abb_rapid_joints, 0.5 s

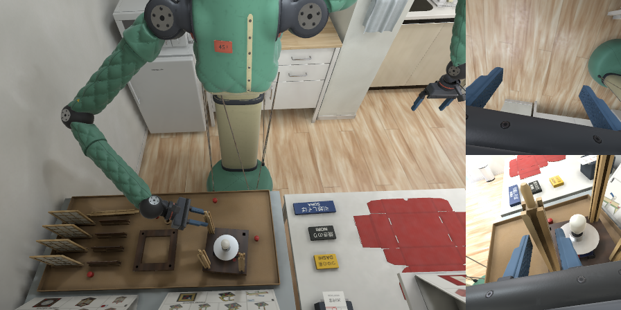R joints 30 53 -60 107 116 -39 105, 621 -121 192, 6 91 -42, 100 -7 -1, 34. L joints 26 127 -90 114 115 -28 -29, 150 848 316, 0 0 -100, 0 -100 0, 110. Torso joints 943. Base. Camera 983 25 1146, -57 -4 -82, -2 100 -3
T_ROB_R: MoveAbsJ [29.8,53.2,-60.3,107.2,115.7,-38.5,104.6], vmax, fine, tool0;
T_ROB_R: g_MoveTo 34.1;
T_ROB_L: MoveAbsJ [25.7,127.0,-90.5,113.9,115.4,-28.1,-28.7], vmax, fine, tool0;
T_ROB_L: g_MoveTo 110.0;
Set_torso [942.7];
Set_base [0.0,0.0,0.0];

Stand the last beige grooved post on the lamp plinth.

T_ROB_R: MoveAbsJ [28.0,59.7,-57.5,108.6,118.3,-42.0,101.6], vmax, fine, tool0;
T_ROB_R: g_MoveTo 40.1;
Set_base [0.0,0.1,0.0];
